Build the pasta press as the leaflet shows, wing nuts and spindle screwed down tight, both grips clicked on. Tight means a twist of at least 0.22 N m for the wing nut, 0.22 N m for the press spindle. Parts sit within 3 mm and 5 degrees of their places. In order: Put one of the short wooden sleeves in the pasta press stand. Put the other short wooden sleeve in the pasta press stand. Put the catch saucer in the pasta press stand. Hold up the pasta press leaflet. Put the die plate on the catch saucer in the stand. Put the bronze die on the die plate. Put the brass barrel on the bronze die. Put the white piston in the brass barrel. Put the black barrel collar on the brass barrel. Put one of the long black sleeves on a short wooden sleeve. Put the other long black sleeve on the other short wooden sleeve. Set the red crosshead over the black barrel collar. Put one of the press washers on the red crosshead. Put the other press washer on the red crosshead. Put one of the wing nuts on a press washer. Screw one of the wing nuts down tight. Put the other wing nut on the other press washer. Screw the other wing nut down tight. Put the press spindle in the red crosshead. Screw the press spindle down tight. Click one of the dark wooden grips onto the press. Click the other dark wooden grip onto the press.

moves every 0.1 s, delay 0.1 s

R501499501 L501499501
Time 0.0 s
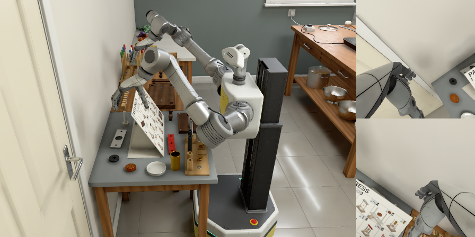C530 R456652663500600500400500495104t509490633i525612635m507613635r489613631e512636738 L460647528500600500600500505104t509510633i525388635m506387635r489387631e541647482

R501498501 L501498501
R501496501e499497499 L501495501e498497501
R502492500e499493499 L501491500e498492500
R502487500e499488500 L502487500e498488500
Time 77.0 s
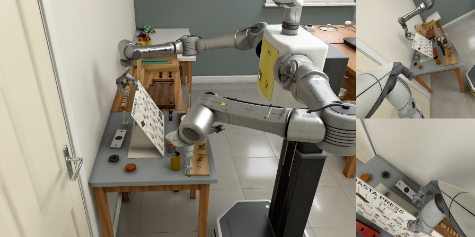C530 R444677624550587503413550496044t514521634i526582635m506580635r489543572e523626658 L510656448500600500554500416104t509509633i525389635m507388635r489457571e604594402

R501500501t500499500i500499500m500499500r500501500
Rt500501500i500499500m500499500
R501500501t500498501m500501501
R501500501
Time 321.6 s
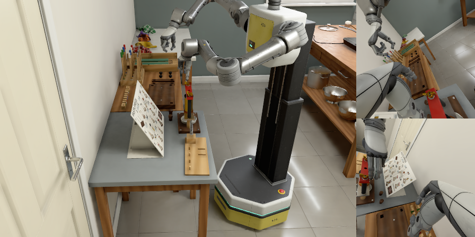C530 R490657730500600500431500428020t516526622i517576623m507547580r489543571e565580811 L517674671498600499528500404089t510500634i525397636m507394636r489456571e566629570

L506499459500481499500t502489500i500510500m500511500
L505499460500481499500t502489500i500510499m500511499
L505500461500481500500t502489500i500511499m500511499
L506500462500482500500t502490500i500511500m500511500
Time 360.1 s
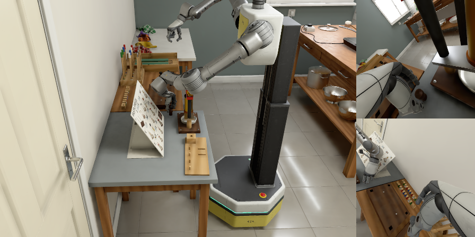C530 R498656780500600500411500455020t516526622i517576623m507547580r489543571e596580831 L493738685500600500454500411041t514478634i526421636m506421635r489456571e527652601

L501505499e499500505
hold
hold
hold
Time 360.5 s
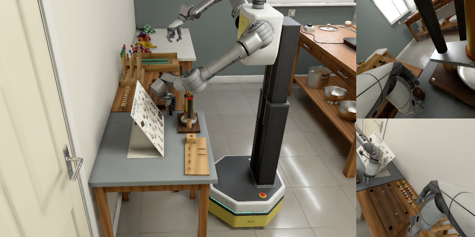C530 R498657781500600500411500455020t516526622i517576623m507547580r489543571e596580831 L493741685500600500454500411041t514478634i526421636m506421635r489456571e527653602

Lt500499500i500504499m500501500
Lt501495500i500507499m500504500
Lm500504500
Li500505500m500504500
Lt501496500i500504500m500504500
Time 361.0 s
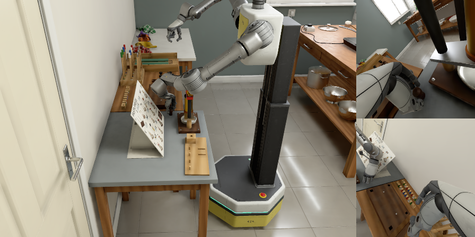C530 R498657781500600500411500455020t516526622i517576623m507547580r489543571e596580831 L493740685500600500454500411032t515474634i526427635m506424635r489456571e527653602

Li500504500m500504500
Lt501496500i500504500m500504500
Lt501496500i500504500m500504500
Li500504500m500504500
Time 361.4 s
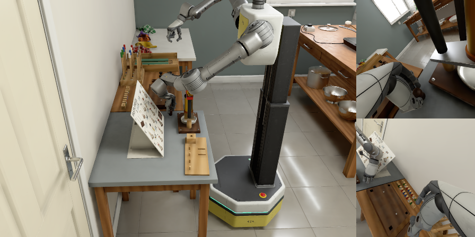C530 R498657781500600500411500455020t516526622i517576623m507547580r489543571e596580831 L493740685500600500454500411024t515470634i526432635m506429635r489456571e527653602

Lt500501500i499499500m500504500
Lm500502500
Lt501493498i499504499m500502499r500500499
Lt502485496i499508498m500503498r500500497
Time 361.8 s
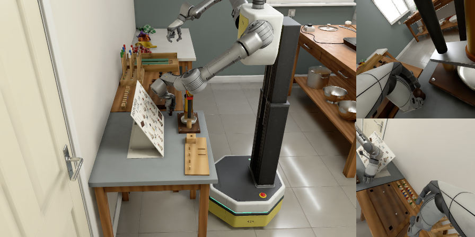C530 R498657781500600500411500455020t516526622i517576623m507547580r489543571e596580831 L493740685500600500454500411024t515472634i525431635m506432635r489456571e527653602

Lt501488498i500506499m500502499
L502498499t501488497i499506498m500504498r500500497
L502493499t501488497i499507498r500500497
L501487499t501489497r500500497
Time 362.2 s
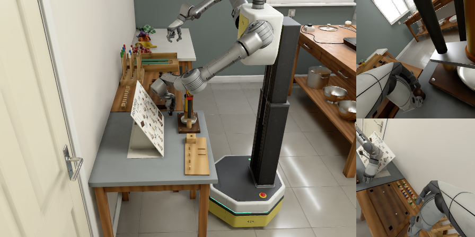C530 R498657781500600500411500455020t516526622i517576623m507547580r489543571e596580831 L493740685500600500454500411020t515468634i526432636m506432635r489456568e527653602

L502478498t501489497r500500497
L503470495t501489498r500499497
L505459493t501489497r500499497
L506450492t501487497i498508498m500505499r500499497e492473479
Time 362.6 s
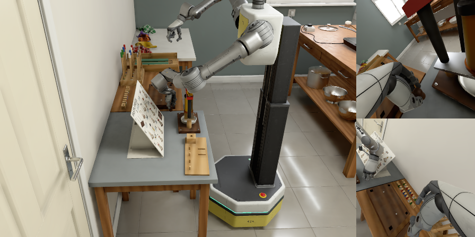C530 R498657781500600500411500455020t516526622i517576623m507547580r489543571e596580831 L494730684500600500454500411020t515469634i526432636m507432635r489456564e526649597

L506445491t501485496i498509497m500506498r500499497e491469479
L506444491500501500500t501484495i498510497
L506443491500504499500t501484495r500499499
L506443491500507499500t501484495r500499499
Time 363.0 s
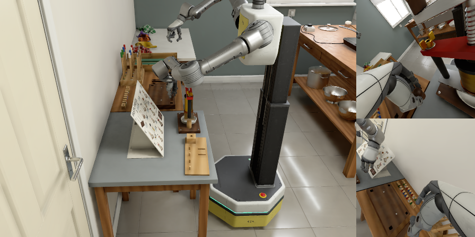C530 R498657780500600500411500455020t516526622i517576623m507547580r489543571e596580831 L496708681499600500453499412020t515468634i525432636m507432635r489454561e523637587

L505443492500509499500t501484496
L506444492500510499500t501484496e492467495
L506444491500511499500t501484496
L507443490500511499500t501484495
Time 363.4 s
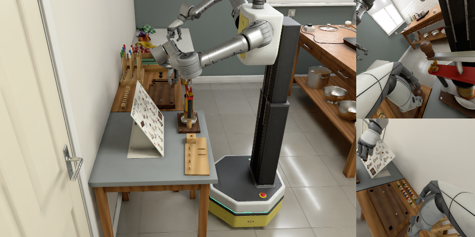C530 R498657781500600500411500455020t516526622i517576623m507547580r489543571e596580831 L498685678499600500443500418020t515468634i525432636m507432635r489454560e520625582

L510445487500511499500t501484495
L513448482499510499500t501484495
L519457472499510499500t501484495e506474480
L525468463500509499500t501484495e513479471
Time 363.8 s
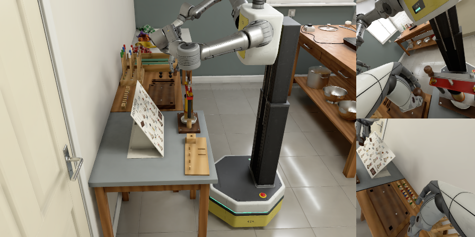C530 R498657781500600500411500455020t516526622i517576623m507547580r489543571e596580832 L502664672499600500431499427020t516468634i525432636m507432635r489454560e520612578

L530481457500506499500t501484495e520487464
L533491454t501484495e526493460
L533497454t501484495e529493461
L530500458t501484495
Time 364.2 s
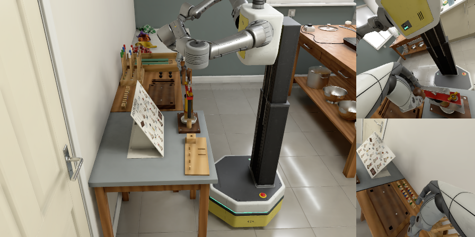C530 R498656780500600500411500455020t516526622i517576623m507547580r489543571e596580831 L514657654499600500426499432020t516468634i525432636m507432635r489454560e528605564

L521505470t501484496
L513510483t501484496
L505509493t501484496
Lt501484495
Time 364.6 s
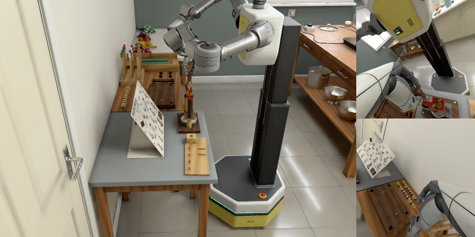C530 R498656780500600500411500455020t516526622i517576623m507547580r489543571e596580832 L522659644500600500426500432020t515468634i525432636m507432635r489454560e538604552

L501500499t501484495
Lt501484495
Lt501484495
Lt501484495
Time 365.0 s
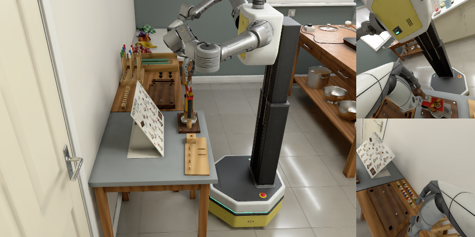C530 R498657781500600500411500455020t516526622i517576623m507547580r489543571e596580832 L522660644500600500426500432020t516468634i525432636m507432635r489454560e538605552

Lt501484495
L501500499t501484495
Lt501484495
Lt501484496i499511497
Lt501484496
Lt501484495
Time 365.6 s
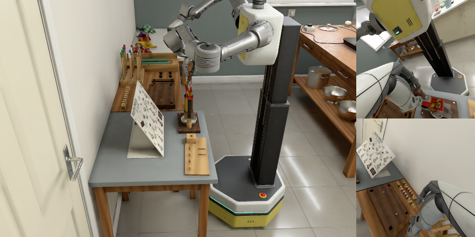C530 R498657780500600500411500455020t516526622i517576623m507547580r489543571e596580832 L522660644500600500426500432020t515468634i526433636m507432635r489454560e538605552

L501501499t501484495
L501503499500500499500t501484495
L501505499500500498500t501484495
L502506499t501484495
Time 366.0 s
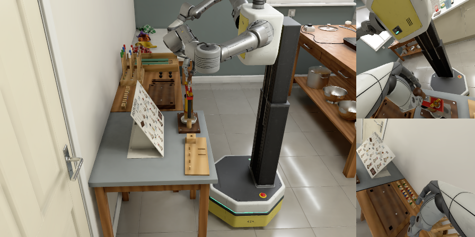C530 R498656780500600500411500455020t516526622i517576623m507547580r489543571e596580832 L522661644501600500426501432019t515468634i526433636m507432635r489454560e538605552

L502507499t501484495
L501507499t501484495
L501505499t501484495
Lt501484495
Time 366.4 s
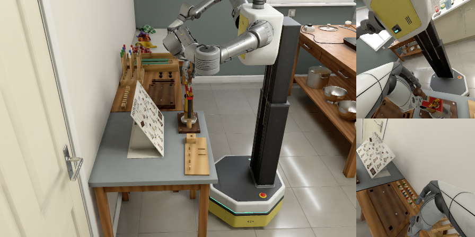C530 R498656780500600500411500455020t516526622i517576623m507547580r489543571e596580832 L522664644502600500426501432019t516468634i526433636m507432635r489454560e538607552

Lt501484495
Lt501484495
Lt501484496i497511496
L501501499t502475491i497515494m500510496r500500501
L501504499t504467486i496520492m499514493
L501507499t504465485
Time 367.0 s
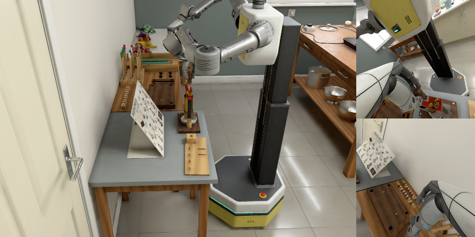C530 R498657781500600500411500455020t516526622i517576623m507547580r489543571e596580832 L522664644502600500426501432019t515468634i526433636m507433635r489454560e538608552

L501507499t504465486i496521492m499515494
L502507499t504465486r500500499
L502509499t504465485
L501510499t504465485
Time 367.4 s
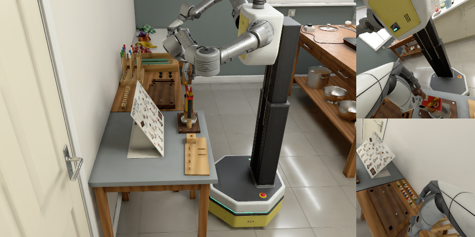C530 R498656780500600500411500455020t516526622i517576623m507547580r489543571e596580832 L522666644502600500426501432018t516468634i525433635m506433634r489454561e538609552

Lt504464485i498520493m500515493
Lt504464485
Lt504464485
Lt504465485
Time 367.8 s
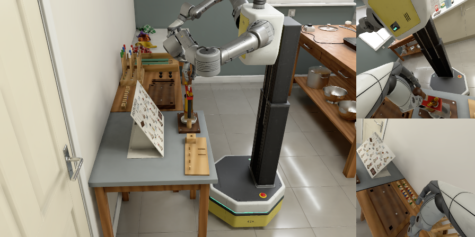C530 R499656781500600500411500455020t516526622i517576623m507547580r489543571e596581832 L522667644502600500426501432018t516467634i526433636m507434634r489454560e538610552

L502507498t504468487i497517493m499514494
L502503498t503471489i497516494m499512495
L501500498t503472490i497515495
L501497498t503474491m500511496
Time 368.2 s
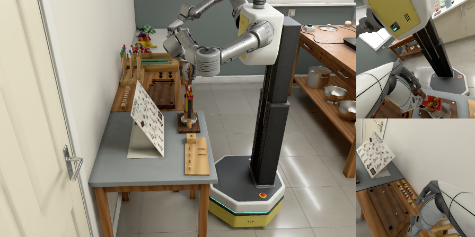C530 R498657781500600500411500455020t516526622i517576623m507547580r489543571e596581832 L522666644502600500426501432018t516468634i527433635m506433634r489454560e538610552

L502496499t502475491i497514495
Lt502476492m500511495
Lt502477492i497514495
Lt502477492
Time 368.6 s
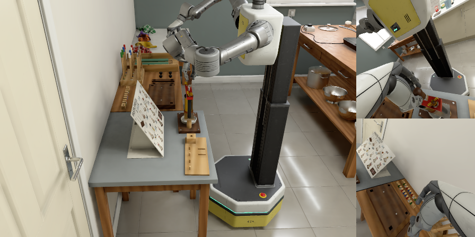C530 R498657780500600500411500455020t516526622i517576623m507547580r489543571e596580832 L522666644502600500426501432019t516468634i527433636m507433635r489454560e538609552

Lt502477492i497513496
Lt501488497i498507498m500505498
Lt500499500i501500500m500500501
Lt500501500i500499500m500499500
hold
Li499499500m500499499
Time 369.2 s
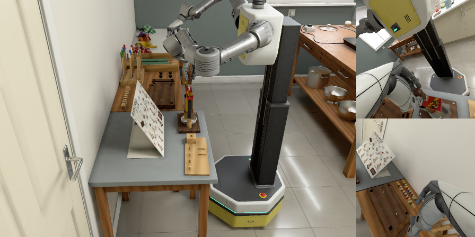C530 R498656780500600500411500455020t516526622i517576623m507547580r489543571e596580831 L522666644502600500426501432021t515469634i527432636m507432636r489454560e538609552

Lt500500499i500499500
Lt499504500i500495500m500495500r500500501
Lt499508499i500491499m500492500r500502505
Lt499507500i499491499m500492500r500503507
Lt499504500r500503507
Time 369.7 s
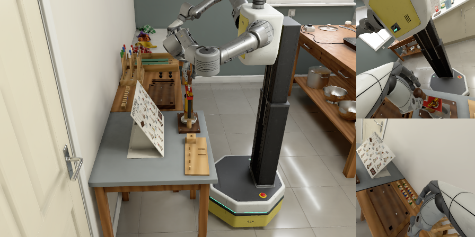C530 R498656780500600500411500455020t516526622i517576623m507547580r489543571e596580832 L522666644502600500426501432030t515473634i527427636m507427635r489454561e538609552

Li499498500r500501506
Lr500500504
Lt500499500r500500503
hold
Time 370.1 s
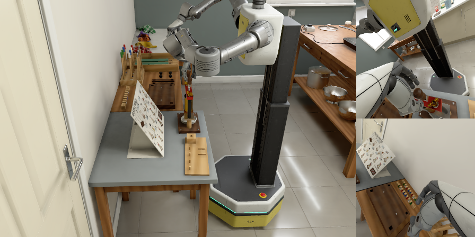C530 R498656780500600500411500455020t516526622i517576623m507547580r489543571e596580832 L522666644502600500426501432040t514478634i526422635m507422635r489457570e538609552

Lr500500501
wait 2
Rt499496500i499504500 L501491499t499504500i500496500m500496500
Rt499493500i499507500 L501482498500499500500t499507500i500492500m500492500
Rt498490504i499510504 L499477492500495501500t498510500i500490500m500490500e506483493
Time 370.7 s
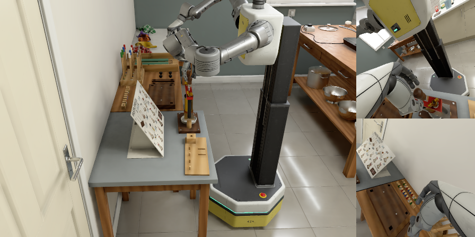C530 R498657780500600500411500455020t516525622i517576623m507547580r489543571e596580832 L522665644502600500426501432040t514477634i526421635m507421635r489457571e538608552

Rt498490507i500511507 L498478485500490500500t498511500i500489500m500489500e514481485
Rt497489510i500510510 L496486473500485500500t498512500i500489500m500489500
Rt497489508i500508508 L493494464500482500500t498512500i500489500m500489500
Rt498490505i500510505 L492499460500481500500t498511500i500489500m500489500
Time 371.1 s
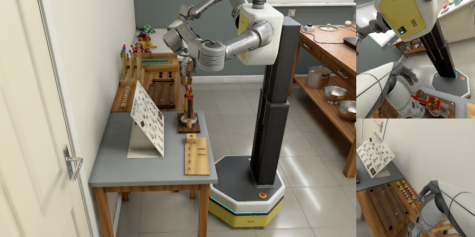C530 R498657781500600500411500455040t513513629i516590631m507547580r489543571e596580832 L521656638502600500436501423066t512490634i526408635m507408635r489457571e544601546

Rt498491501i500511501 L492500462500481500500t498511499i500489500m500489500
Rt498491500i500512500 L492500464500481501500t498511499i500489500m500489500
Rt498490500i500511499 L492500466500481501500t499510499i500493500m500490500
Rt498489499i500508499 L493500466500481500500i500495499
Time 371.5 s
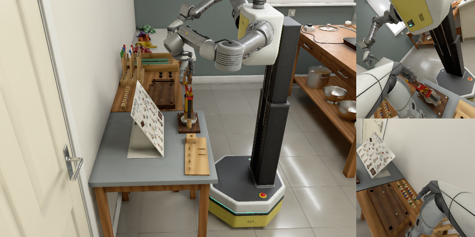C530 R498656780500600500411500455059t510501634i516604635m507547580r489543571e596581832 L517656623501600500459501409094t510504634i526393635m507394635r489457571e559597536

L494499467500481500500
L494499467499480501500i500498500e529484490
L493499467499481501500e527483492
L493499467500481501500
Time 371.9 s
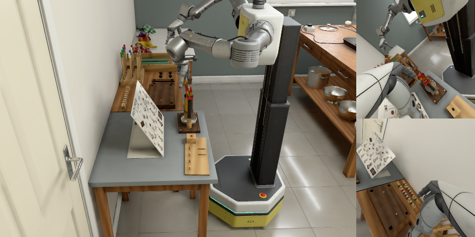C530 R498656780500600500411500455073t509490633i516612634m507547580r489543571e596581832 L514656609501600500486501401104t509510633i526388635m507388635r489457571e573592530

L493500467500481500500
L493500466500481500500
L493499466499481501500
L492499464499481501500
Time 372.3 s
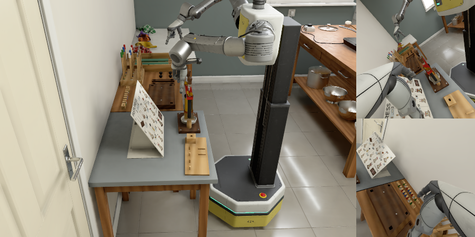C530 R498656780500600500411500455074t509490633i516612634m507547580r489543571e596581832 L510656595501600501513501401104t509510633i526388635m507388635r489457571e584586528

L492499463500481500500
L492500463500481500500
L493499464499483501500
L494499471499487501500
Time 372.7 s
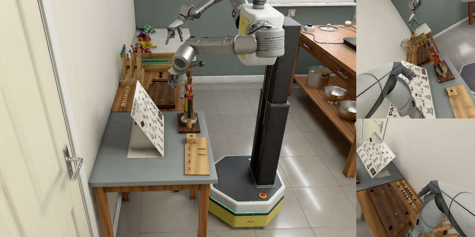C530 R498656780500600500411500455074t509490633i516612634m507547580r489543571e596581832 L507656580501600501540500408104t509510633i526388635m507388635r489457571e592581527

L496499479499491500500
L499500489499495500500
hold
hold
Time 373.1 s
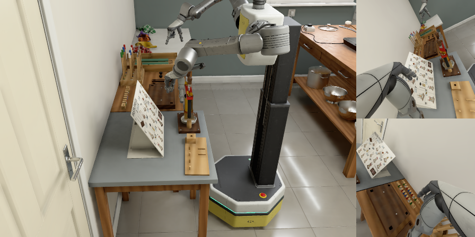C530 R498656780500600500411500455074t509490633i516612634m507547580r489543571e596581832 L504656570500600500553500415104t509510633i526388635m507388635r489457571e596580527

L501499500
L501499500
hold
hold
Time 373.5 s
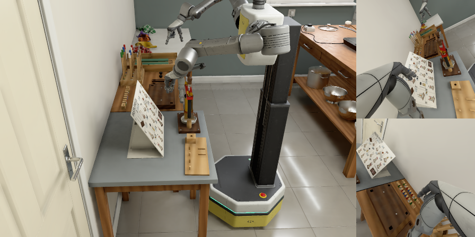C530 R498656780500600500411500455074t509490633i516612634m507547580r489543571e596581832 L504656570500600499553500415104t509510633i526388635m507388635r489457571e596579527

hold
hold
hold
hold
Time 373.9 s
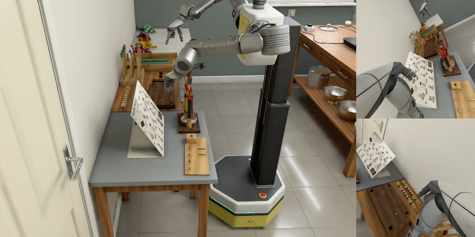C530 R498656780500600500411500455074t509490633i516612634m507547580r489543571e596581832 L504656570500600499553500415104t509510633i526388635m507388635r489457571e596579527

done
